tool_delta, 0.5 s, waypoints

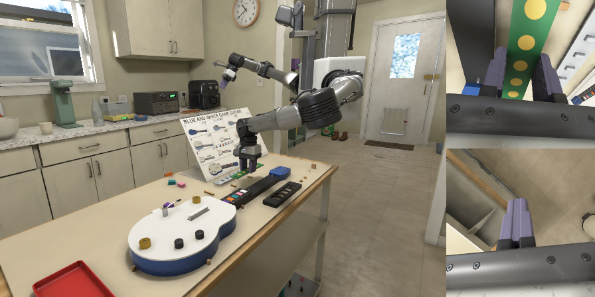R -6 37 1537, -52 85 -6, -19 -4 98, 0. L 92 354 946, 0 100 0, -76 0 65, 33. Base. Camera 436, -1 27 96, 100 3 0

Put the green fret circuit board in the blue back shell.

R500500500 L500443515500500500495 B500500500
